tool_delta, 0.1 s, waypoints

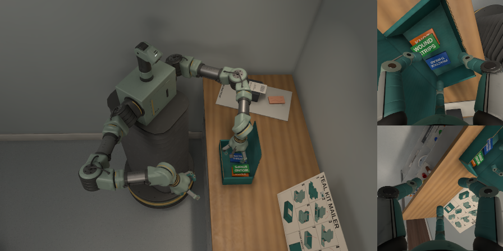R 10 1295 536, 46 88 9, 87 -47 16, 81, tips 0 -49 146, 42 24 147, -42 24 147. L 248 1375 772, 0 100 0, -100 0 -2, 81, tips 0 48 146, 42 -24 147, -42 -24 147. Base. Camera 2356, 0 82 57, 100 0 0

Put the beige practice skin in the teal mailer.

R500500500500500500501t500499500i501500500m500501499 L474501499500500500504t500504500i503498500m497498500 B500500500
